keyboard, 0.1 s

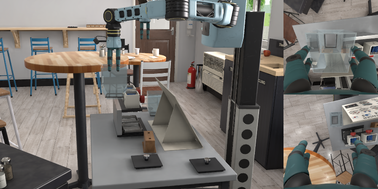R 19 147 1914, 0 100 0, -1 0 -100, 112, tips 19 -66 131, 19 66 131, -19 66 131, -19 -66 131. L -123 243 1418, 0 100 0, -5 0 100, 100, tips 18 58 132, 19 -58 132, -19 -58 132, -19 58 132. Base. Camera 633, 0 26 97, 100 -1 0

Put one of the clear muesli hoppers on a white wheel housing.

L> d5 r1 w11 e6 x15
